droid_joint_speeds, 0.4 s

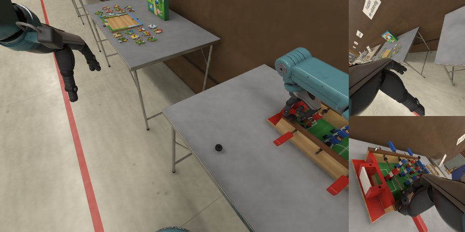R joints 80 33 -74 55 49 -113 135, 566 -408 100, 0 0 -100, -49 -87 0, 17, tips 17 24 125, 16 68 125, 6 45 63. L joints 86 59 -49 131 71 -103 61, 448 244 319, -3 0 -100, -100 0 3, 96, tips 15 12 123, 21 -106 124, 4 -106 125. Torso joints 266. Base. Camera 161 6 555, 63 5 -77, 8 -100 0

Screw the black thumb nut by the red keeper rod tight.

[0.01, -0.03, -0.01, -0.04, -0.01, 0.02, -0.03, 0.77, 0.000, 0.003, 0.000, -0.003, 0.001, 0.000, 0.000, -0.003, 0.018, 0.00, 0.00, 0.00, 0.00, 0.00, 0.00, 0.00, 0.00, 0.000, 0.000, 0.000, 0.000, 0.000, 0.000, 0.000, 0.000, 0.000, 0.000, 0.000, 0.000, 0.000]
